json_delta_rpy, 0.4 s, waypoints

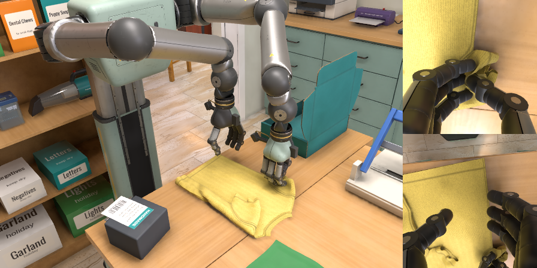R 435 73 75, 1 -3 -100, 1 100 -3, 45, tips 0 -32 145, 23 31 147, 0 30 147, -23 31 147. L 616 116 25, 0 -1 -100, -6 100 -1, 0, tips 0 4 142, 23 -2 143, 0 -12 146, -23 -2 143. Base. Camera 1128 -559 706, -67 52 -52, 65 76 -7

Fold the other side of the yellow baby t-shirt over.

{"right": {"position": {"x": 5.8, "y": 13.5, "z": -6.1}, "rotation": {"roll": -2.5, "pitch": -0.1, "yaw": -0.9}, "thumb": {"thumb_x": 0.0, "thumb_y": 0.3, "thumb_z": 0.0}, "index": {"index_x": 0.0, "index_y": 0.1, "index_z": 0.0}, "middle": {"middle_x": 0.0, "middle_y": -1.2, "middle_z": 0.0}, "ring": {"ring_x": 0.0, "ring_y": 0.1, "ring_z": 0.0}}, "left": {"position": {"x": 0.0, "y": -6.5, "z": 17.1}, "rotation": {"roll": 1.9, "pitch": 0.1, "yaw": 0.0}, "thumb": {"thumb_x": 0.0, "thumb_y": -8.1, "thumb_z": -4.4}, "index": {"index_x": 0.0, "index_y": 0.0, "index_z": -0.1}, "middle": {"middle_x": 0.0, "middle_y": 10.1, "middle_z": -3.1}, "ring": {"ring_x": 0.0, "ring_y": 1.1, "ring_z": 0.0}}, "base": {"forward": -0.7, "left": 0.8, "turn_left": 0.1}}
